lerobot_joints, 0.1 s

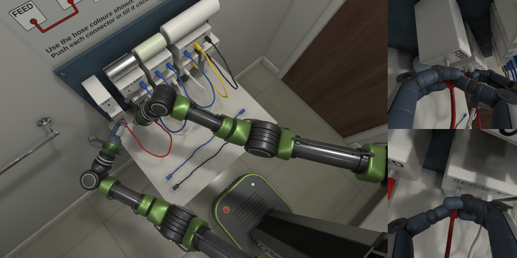R joints -32 66 42 19 -76 90, 786 192 201, 58 -8 -81, 27 -92 28, 0, tips 0 -8 129, 12 -3 127, -12 14 131. L joints 24 48 45 109 -95 64, 789 280 205, 59 -76 -27, -26 -49 83, 0, tips 0 8 129, 12 2 128, -12 -15 132. Torso joints 557. Base. Camera 417 254 991, 20 -20 -96, -65 -76 2
{"right_j1.pos": -31.5, "right_j2.pos": 65.9, "right_j3.pos": 42.4, "right_j4.pos": 18.6, "right_j5.pos": -76.3, "right_j6.pos": 90.0, "right_grip.pos": 0, "right_thumb_x.pos": 0.0, "right_thumb_y.pos": -8.3, "right_thumb_z.pos": 128.5, "right_index_x.pos": 11.5, "right_index_y.pos": -3.0, "right_index_z.pos": 126.9, "right_middle_x.pos": -11.5, "right_middle_y.pos": 14.3, "right_middle_z.pos": 130.9, "left_j1.pos": 23.8, "left_j2.pos": 48.3, "left_j3.pos": 44.6, "left_j4.pos": 109.4, "left_j5.pos": -95.0, "left_j6.pos": 63.6, "left_grip.pos": 0, "left_thumb_x.pos": 0.0, "left_thumb_y.pos": 7.7, "left_thumb_z.pos": 129.2, "left_index_x.pos": 11.5, "left_index_y.pos": 2.4, "left_index_z.pos": 127.9, "left_middle_x.pos": -11.5, "left_middle_y.pos": -14.8, "left_middle_z.pos": 131.9, "t1.pos": 557.2, "forward.pos": 0.0, "left.pos": 0.0, "turn_left.pos": 0.0}

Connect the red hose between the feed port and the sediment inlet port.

{"right_j1.pos": -31.4, "right_j2.pos": 66.3, "right_j3.pos": 41.6, "right_j4.pos": 18.7, "right_j5.pos": -75.9, "right_j6.pos": 89.7, "right_grip.pos": 0, "right_thumb_x.pos": 0.0, "right_thumb_y.pos": 6.0, "right_thumb_z.pos": 120.2, "right_index_x.pos": 11.5, "right_index_y.pos": -8.9, "right_index_z.pos": 122.4, "right_middle_x.pos": -11.5, "right_middle_y.pos": -7.7, "right_middle_z.pos": 114.9, "left_j1.pos": 23.8, "left_j2.pos": 48.7, "left_j3.pos": 43.8, "left_j4.pos": 109.3, "left_j5.pos": -95.0, "left_j6.pos": 63.2, "left_grip.pos": 0, "left_thumb_x.pos": 0.0, "left_thumb_y.pos": -2.6, "left_thumb_z.pos": 124.6, "left_index_x.pos": 11.5, "left_index_y.pos": 7.7, "left_index_z.pos": 122.3, "left_middle_x.pos": -11.5, "left_middle_y.pos": 9.9, "left_middle_z.pos": 110.4, "t1.pos": 557.2, "forward.pos": 0.1, "left.pos": 0.0, "turn_left.pos": 0.0}
